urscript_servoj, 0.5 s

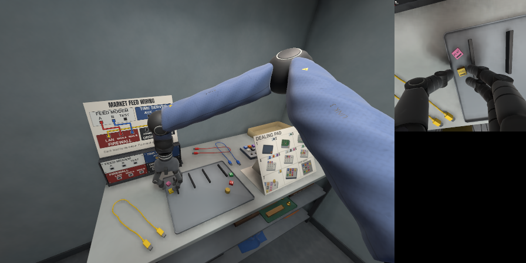R joints 114 0 -109 108 -64 17 -87, 586 204 49, 0 1 -100, 26 -97 -1, 27, tips 0 -26 176, 15 24 178, -15 24 178. Torso joints 549. Base. Camera 147 9 594, 88 11 -46, 12 -99 0
servoj([1.9881, 0.0005, -1.9095, 1.8890, -1.1128, 0.2885, -1.5140])
rq_move(210)
set_thumb([0.000, -0.026, 0.176])
set_index([0.015, 0.024, 0.178])
set_middle([-0.015, 0.024, 0.178])
set_torso([0.549])
set_base([0.000, 0.000, 0.0000])

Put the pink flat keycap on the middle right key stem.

servoj([2.0254, -0.0734, -1.9588, 1.8721, -1.2087, 0.3259, -1.5140])
rq_move(211)
set_thumb([0.000, -0.025, 0.177])
set_index([0.015, 0.023, 0.178])
set_middle([-0.015, 0.023, 0.178])
set_base([0.000, 0.000, 0.0001])
